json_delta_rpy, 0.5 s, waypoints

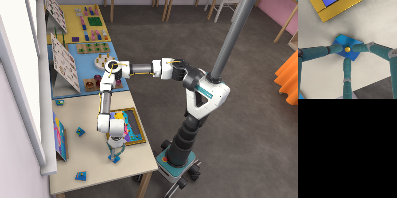R 530 -193 39, 0 0 -100, -5 100 0, 22, tips 0 -17 199, 15 9 200, -15 9 200. Base. Camera 1061 311 1328, -58 -39 -72, -67 72 16

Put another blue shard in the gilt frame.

{"arm": {"position": {"x": 0.0, "y": 0.0, "z": -18.0}, "grip": 0.08, "thumb": {"thumb_x": 0.0, "thumb_y": 5.0, "thumb_z": 0.0}, "index": {"index_x": -4.0, "index_y": -3.0, "index_z": 0.0}, "middle": {"middle_x": 5.0, "middle_y": -3.0, "middle_z": 0.0}}, "base": {"forward": -0.1, "left": 0.6, "turn_left": 0.0}}
